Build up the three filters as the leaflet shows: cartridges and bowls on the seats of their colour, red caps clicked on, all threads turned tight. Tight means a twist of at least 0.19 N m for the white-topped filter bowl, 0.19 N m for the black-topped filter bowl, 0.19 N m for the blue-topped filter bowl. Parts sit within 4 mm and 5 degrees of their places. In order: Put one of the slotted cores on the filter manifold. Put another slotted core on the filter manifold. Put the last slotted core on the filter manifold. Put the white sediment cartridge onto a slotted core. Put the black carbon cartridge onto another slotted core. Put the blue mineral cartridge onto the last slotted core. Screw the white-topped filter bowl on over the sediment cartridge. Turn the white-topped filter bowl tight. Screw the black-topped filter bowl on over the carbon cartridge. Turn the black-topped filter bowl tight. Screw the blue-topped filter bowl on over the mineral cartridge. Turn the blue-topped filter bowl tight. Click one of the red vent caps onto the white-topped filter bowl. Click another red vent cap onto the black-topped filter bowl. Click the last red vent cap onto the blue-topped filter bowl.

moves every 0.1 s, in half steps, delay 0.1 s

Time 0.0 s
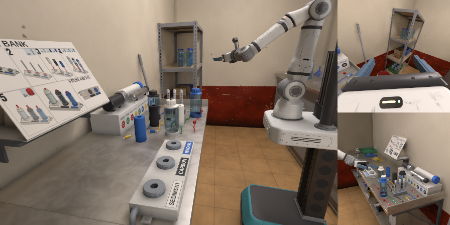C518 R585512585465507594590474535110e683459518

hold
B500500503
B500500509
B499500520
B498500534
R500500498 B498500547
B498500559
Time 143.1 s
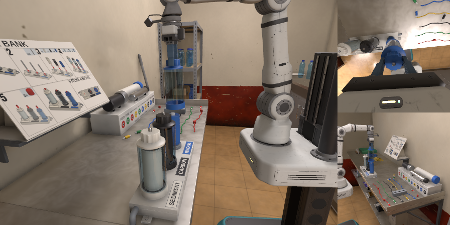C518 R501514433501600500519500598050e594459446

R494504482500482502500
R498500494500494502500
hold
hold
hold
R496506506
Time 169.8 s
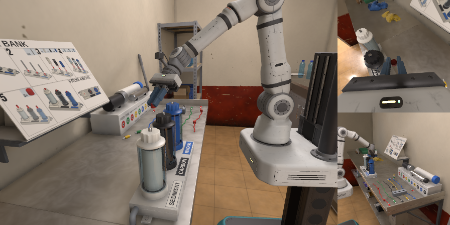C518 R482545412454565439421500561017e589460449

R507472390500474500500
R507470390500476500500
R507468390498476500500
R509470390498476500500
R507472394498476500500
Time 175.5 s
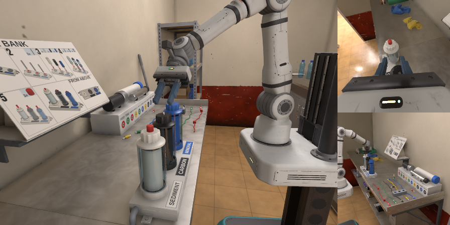C518 R492537388467564430409500542037e595459446

R533500610502526500500
R535504610502526500500
R533508610502528500500
R533512610500528500500
R533516608500526500500
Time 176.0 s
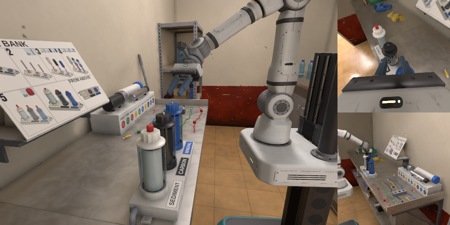C518 R502538420450564441424500565037e614458448

R533522608502526500500
R531526608502528498500
R533528608502528498500
R533532608500528500500
R531536608500526500500
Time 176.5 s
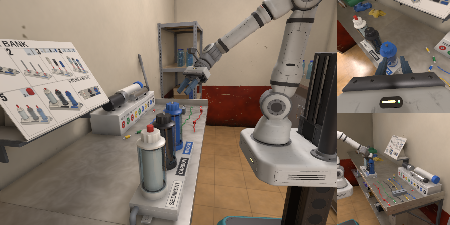C518 R512543449438564455442500581037e622459443

R531538608502526500500
R531540608502526500500
R533540606502528500500
R533540608500528498500
R533540608500528498500
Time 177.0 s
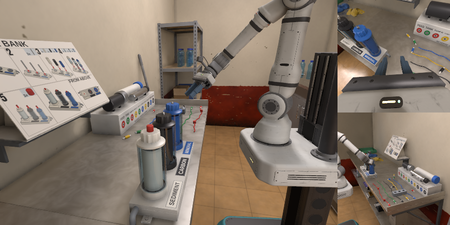C518 R521553477429564471463500593037e615458443

R533540608502526500500
R533540608502526500500
R535540610502528498500
R535540610500528498500
R535540608500526500500
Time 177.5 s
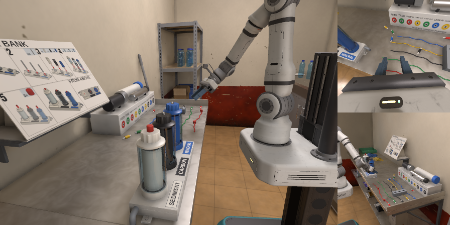C518 R530564505424564489486500599037e606458456

R535542610502526500500
R535542610502528500500
R535540610502528498500
R537540610500528498500
R537540610500528500500
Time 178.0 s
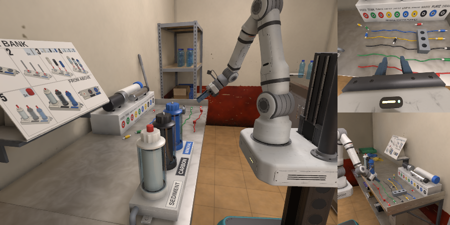C518 R540574533424564507510500600037e601462476

R537540610502528500500
R537540608502526500500
R537538602500526498500
R533536594500524498500
R525526572502518500500
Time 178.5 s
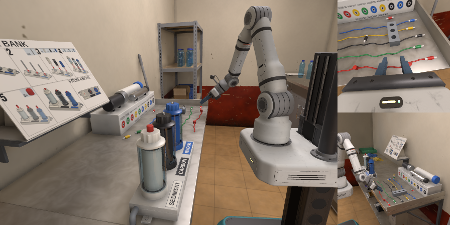C518 R550584561428564525533500594037e601469495

R516518548502512500500
R508508522
R502502506
hold
hold
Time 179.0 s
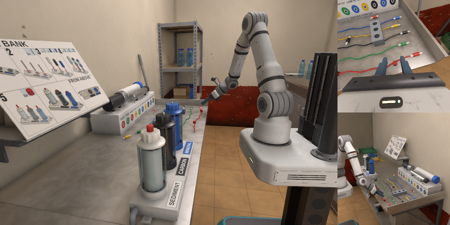C518 R554588572430564532542500591037e602473502

hold
R496516502
R492534506
R488550510
R488552510
R490544506
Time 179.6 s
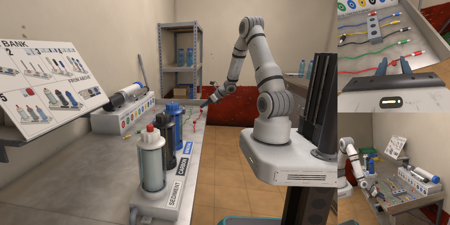C518 R552596573430564532541500591037e600477507

R492530504
R494514502
hold
hold
R502500498500502500464
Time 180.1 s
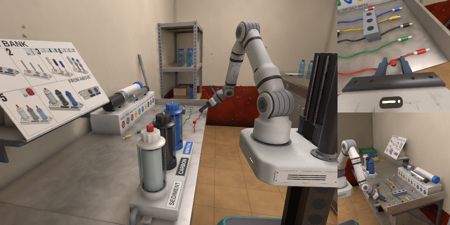C518 R550602574430564532541500591037e598482512

hold
hold
hold
hold
hold
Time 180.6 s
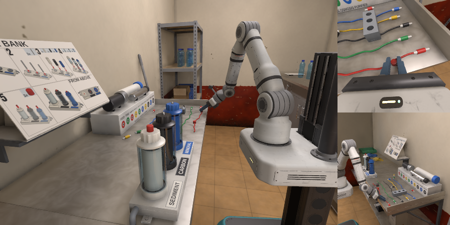C518 R551602574431564533542500591018e598481512

hold
hold
R498478498500498500500
R494456488500496500500
R484446456500488500500
R473450422500480500500
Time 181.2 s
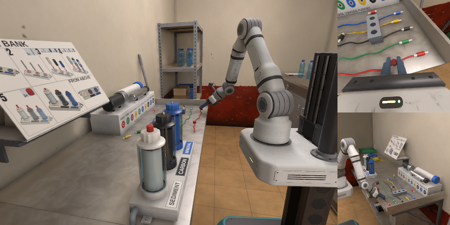C518 R550596572430564531540500592017e599479509

R465454402500476500500
R463456396498474500500
R465458396498474500500
R465458396498474500500
R463458396500474502500
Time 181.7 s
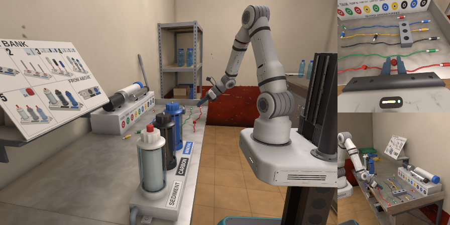C518 R541584546425565515520500598017e598468491

R463458396500472502500
R465458396500472500500
R467458396498474500500
R467458396498474500500
R465458398498474500500
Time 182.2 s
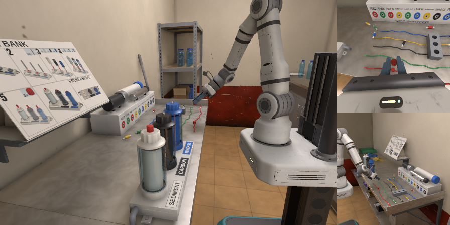C518 R531573518424565497496500600017e599461472

R465456398500472500500
R467456396500472502500
R467458396498474502500
R467458396498474500500
R467456396498474500500
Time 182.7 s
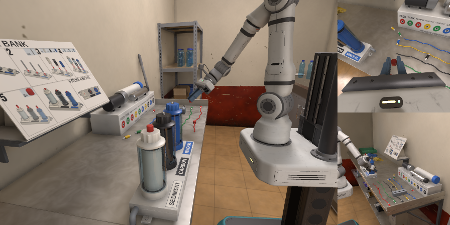C518 R522562491426564479472500596017e606458454

R467456398500474500500
R467456398500472500500
R467456398498472500500
R467458398498474500500
R467456398498474502500
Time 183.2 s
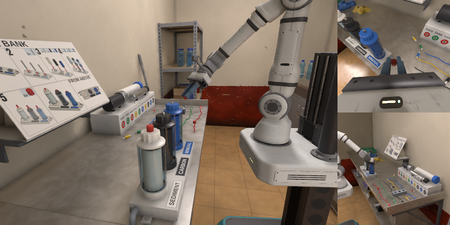C518 R514550464434565462450500587017e615458445

R467458398498474502500
R467458398498474500500
R467462396500472500500
R467464396498472500500
R465468394498474500500
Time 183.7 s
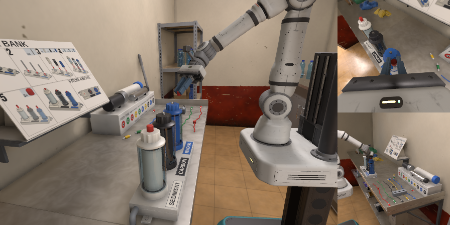C518 R506541439443565449433500574017e617458446

R465472394498474500500
R465476392498472502500
R465478394498474502500
R467484398500476500500
R471490406500476500500
